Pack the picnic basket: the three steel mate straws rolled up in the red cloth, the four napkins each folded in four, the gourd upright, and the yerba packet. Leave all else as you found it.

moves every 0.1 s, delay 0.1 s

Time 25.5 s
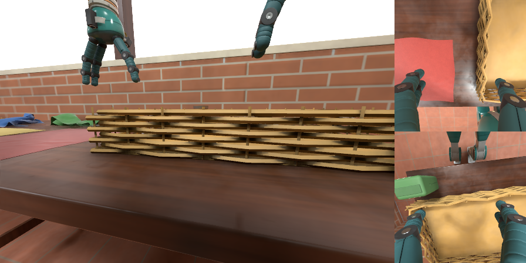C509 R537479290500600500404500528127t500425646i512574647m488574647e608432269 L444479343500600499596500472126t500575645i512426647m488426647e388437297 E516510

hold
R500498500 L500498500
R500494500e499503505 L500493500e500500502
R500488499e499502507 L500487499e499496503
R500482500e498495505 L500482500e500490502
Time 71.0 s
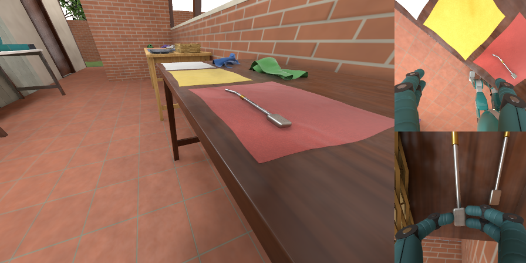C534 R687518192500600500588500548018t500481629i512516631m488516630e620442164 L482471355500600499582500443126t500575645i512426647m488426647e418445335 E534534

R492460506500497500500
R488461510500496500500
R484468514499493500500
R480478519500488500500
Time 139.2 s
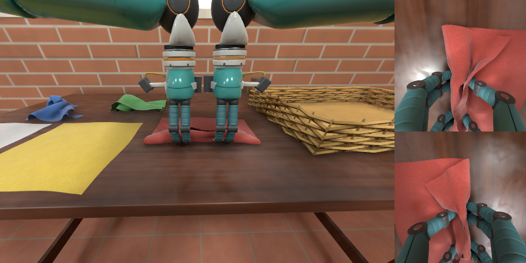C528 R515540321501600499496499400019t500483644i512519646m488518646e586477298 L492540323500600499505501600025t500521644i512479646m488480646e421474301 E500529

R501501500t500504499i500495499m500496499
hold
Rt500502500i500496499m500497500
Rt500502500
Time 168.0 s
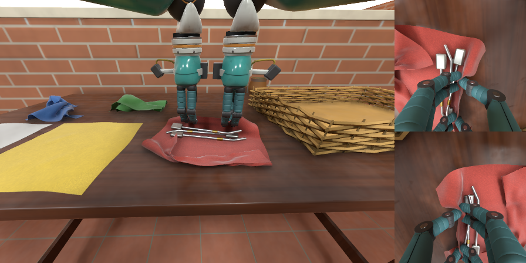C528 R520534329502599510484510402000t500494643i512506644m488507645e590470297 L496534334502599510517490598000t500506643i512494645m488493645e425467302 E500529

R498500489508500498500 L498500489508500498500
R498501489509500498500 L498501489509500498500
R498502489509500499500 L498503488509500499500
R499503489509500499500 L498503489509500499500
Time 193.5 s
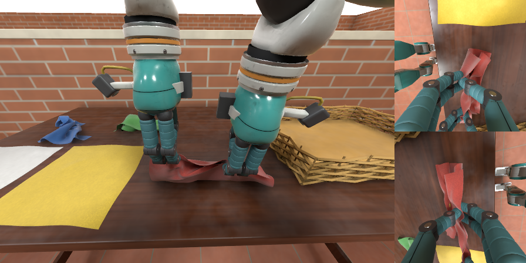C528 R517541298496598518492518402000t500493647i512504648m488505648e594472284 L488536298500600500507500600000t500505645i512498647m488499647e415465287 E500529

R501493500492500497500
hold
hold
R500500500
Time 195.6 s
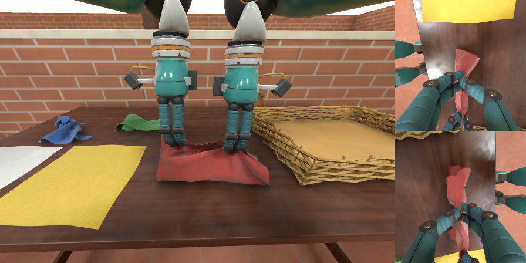C528 R519540311500600491493491401000t500493647i512504648m488505648e587471286 L489537312500600491507509599000t500505645i512498647m488499647e421468289 E500529

R501505510498500500500 L501507512498500500500
R501506510498500500500 L501508512498500500500
R501507509497500500500 L502508512497500500500
R501507509497500500500 L501508512497500501500
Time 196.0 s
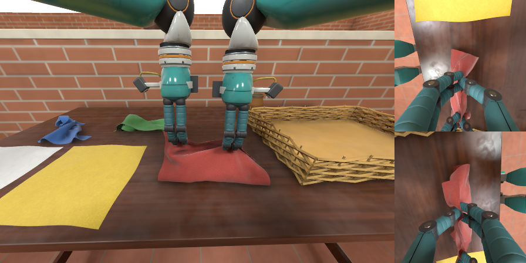C528 R519542315500599487493487401000t500493647i512504648m488505648e584473287 L490540318500599487507513599000t500505645i512498647m488499647e425470290 E500529

R501507509497500500500 L501509511498500501500
R501507509498500500500 L501509510498500500500
R501508509498500500500 L501509510498500500500
R501509509498500500500 L501510510498500500500
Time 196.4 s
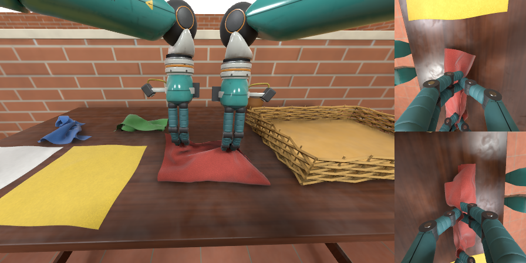C528 R520545319500598482493482402000t500493647i512504648m488505648e581475288 L490544322499598482507518598000t500505645i512498647m488499646e431473291 E500529

R501509508498500500500 L502510510498500500500
R501510507498500500500 L502510509498500500500
R501510507498500500500 L501511508498500500500
R501511507498500500500 L500513507497500500500
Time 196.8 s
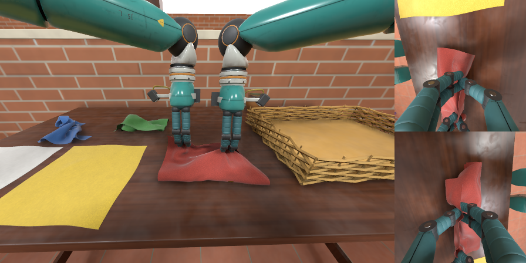C528 R520550323499598479493479403000t500493647i512504648m488505648e577478288 L491548327499598479507521597000t500505645i512498647m488499646e436476291 E500529

R500511507498500500500 L500512507
R500512506498500500500 L501512506499500500500
R500511505 L501512505499500500500
R501510504499500500500e493502501 L500511504
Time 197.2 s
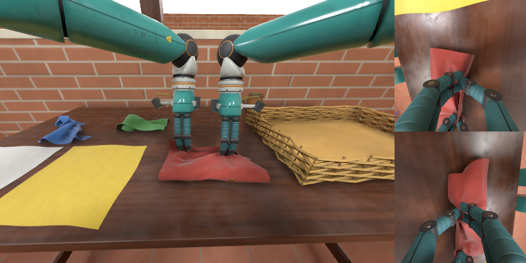C528 R520555325499597475493475403000t500493647i512504648m488505648e573481289 L491554329499597476507524597000t500505645i512498647m488499646e442480290 E500529

R500507502 L500508502499500500500
R500503501
hold
hold
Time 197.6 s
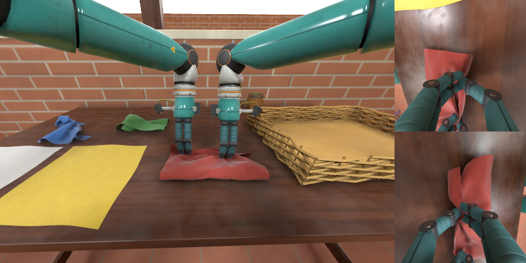C528 R520558326499597474493474404000t500493647i512504648m488505648e571482289 L491557330499597474508526596000t500505645i512498647m488499646e445482290 E500529

hold
hold
hold
hold
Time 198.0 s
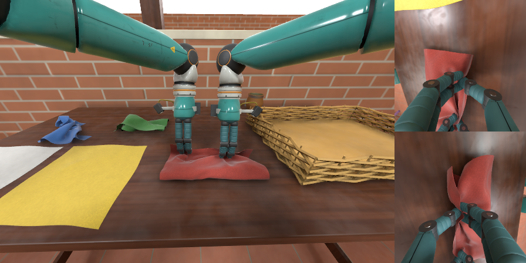C528 R520558326499597474493474404000t500493647i512504648m488505648e571482289 L491557330499597474508526596000t500505645i512498647m488499646e445482290 E500529

R500500501 L500500502501500500500
R500500503501500500500 L500500504502500500500
R500499504503500500500 L500499506504500500500
R500499504504500500500 L500498508506500500500
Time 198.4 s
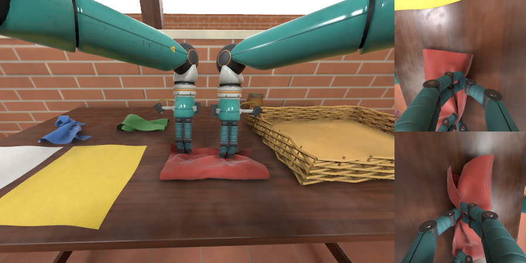C528 R520558327499597475493475403000t500493647i512504648m488505648e571482289 L491557331499597476508524597000t500505645i512498647m488499646e445482290 E500529

R500499504504500500500 L501498508506499500500
R500499505504500500500 L501499508505500500500
R500499505504500500500 L500499509506500500500
R500499504504500500500 L500499508506500500500
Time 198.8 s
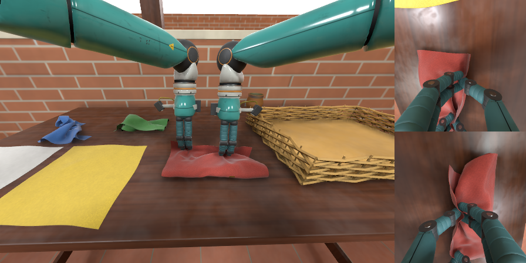C528 R520557329499598481493481402000t500493647i512504648m488505648e572481289 L491557335499599484507516598000t500505645i512498647m488499646e444481290 E500529

R500499503503500500500 L500499506504500500500
R500499503502500500500 L500499504503500500500
hold
L500500501
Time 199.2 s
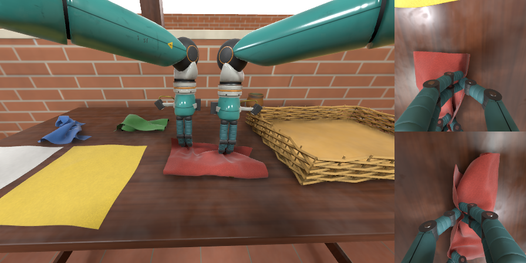C528 R520557331499599485493485401000t500493647i512504648m488505648e573481289 L491556338499600491507509599000t500505645i512498647m488499647e442480291 E500529

hold
hold
Rm500487494
Rt500510495i500493496m500493496
